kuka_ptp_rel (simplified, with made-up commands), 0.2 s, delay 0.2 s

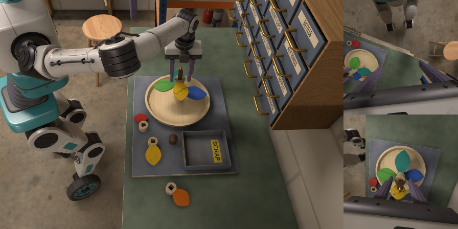R joints -48 131 40 89 -63 77 -36, 493 -363 970, 0 0 -100, 87 -49 0, 56. L joints 121 4 -95 73 -60 97 -111, 440 -28 1103, 0 0 -100, 0 100 0, 128. Torso joints 336. Camera 37 -935 1762, 34 46 -82, 84 -54 5

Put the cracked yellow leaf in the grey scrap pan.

R: PTP_REL {A1 -0.15, A2 0.08, A3 -0.07, A4 -0.02, A5 0.02, A6 -0.14, A7 0.03}
R: GRIP(24.4)
